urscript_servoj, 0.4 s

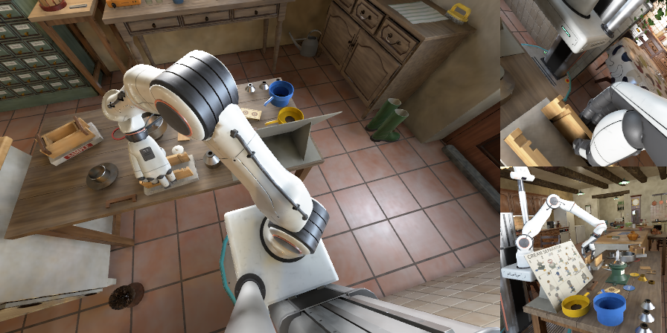R joints -41 35 90 -131 -99 47, 398 373 70, 6 14 -99, -96 -26 -9, 8, tips 21 54 176, 32 85 177, 8 80 177, -14 61 80, -31 59 72. Torso joints 451. Base. Camera 3 141 739, 46 -13 -88, -27 -96 0
servoj([-0.7200, 0.6102, 1.5765, -2.2859, -1.7210, 0.8136])
rq_move(240)
set_thumb([0.021, 0.054, 0.176])
set_index([0.032, 0.085, 0.177])
set_middle([0.008, 0.080, 0.177])
set_ring([-0.014, 0.061, 0.080])
set_little([-0.031, 0.059, 0.072])
set_torso([0.451])
set_base([0.000, 0.000, 0.0000])

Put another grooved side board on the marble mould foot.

servoj([-0.7038, 0.6557, 1.5286, -2.2491, -1.7764, 0.8242])
rq_move(255)
set_thumb([0.021, 0.065, 0.171])
set_index([0.032, 0.081, 0.175])
set_middle([0.008, 0.074, 0.175])
set_ring([-0.014, 0.062, 0.079])
set_little([-0.030, 0.059, 0.072])
